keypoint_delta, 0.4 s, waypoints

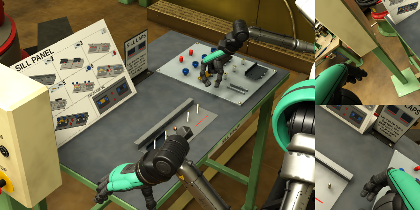R 204 951 1451, 7 97 -25, -82 20 54, 20, tips 15 29 125, 24 64 126, 7 65 126, -10 40 66, -21 40 59. L -55 800 741, 0 100 0, 88 0 -47, 96, tips 15 12 123, 21 -106 124, 4 -106 125, -13 -107 122, -28 -104 102. Base. Camera 1029, 0 59 81, 100 -1 0

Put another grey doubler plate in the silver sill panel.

R601501616497499501506498497t500500500i500500500m500500500r500500500l499500499 L500500500500500500500500500 B500500500
